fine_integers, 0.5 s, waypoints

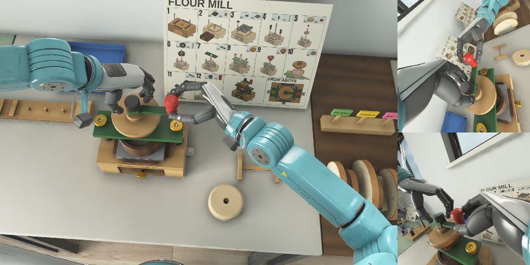R 474 -64 254, 0 91 -42, 97 11 24, 23, tips 15 27 125, 23 65 126, 6 65 126. L 473 26 261, 0 1 -100, -61 79 1, 44, tips 15 -17 124, 23 -76 125, 6 -76 125. Base. Camera 111 -128 918, 42 1 -91, 6 -100 2
47407,-6379,25432,-13405,-17520,-11179,2341,1524,2665,12465,2338,6506,12577,624,6507,12554,47275,2581,26113,-10150,29692,149,4440,1518,-1672,12421,2346,-7627,12523,633,-7598,12493,0,0,0

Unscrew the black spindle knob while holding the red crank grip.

47393,-6381,25453,-13402,-17528,-11186,2052,1534,2859,12410,2373,6254,12462,621,6501,12558,47434,2522,26125,3397,31179,80,4406,1540,-1659,12433,2345,-7648,12525,632,-7605,12489,-21,11,0
